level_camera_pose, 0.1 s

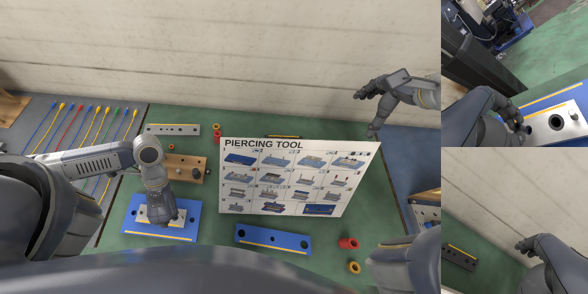R 352 368 289, 0 100 0, 14 0 99, 96, tips 15 -12 123, 21 106 124, 4 106 125, -13 107 122, -28 104 102. L -173 610 93, 0 100 0, -14 0 99, 8, tips 15 -34 124, 24 -58 126, 6 -56 125, -10 -42 56, -22 -42 51. Base. Head 8 62. Camera 694, 0 88 47, 100 0 0
R588592322500600500514500599096t500500500i500500500m500500500r500500500l500500500 L457652273500600500486500599008t500500500i500500500m500500500r500500500l500500500 B500500500 E500500

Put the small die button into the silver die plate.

L456656272500600500487500599000t500491497i499505498m500504498
